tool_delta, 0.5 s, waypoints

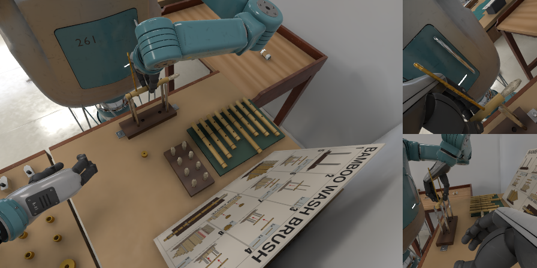R -237 453 202, -22 65 73, 96 0 29, 28, tips 15 26 124, 24 68 126, 6 68 125. L -101 442 434, 0 100 0, 60 0 -80, 9, tips 15 -34 124, 23 -58 125, 7 -58 125. Base. Camera 586, 7 84 54, 100 -9 0

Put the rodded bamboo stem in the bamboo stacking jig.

R499501500t500500500i500500500m500500500 L500500577500501500491t501487497i499507497m499506497 B500501500
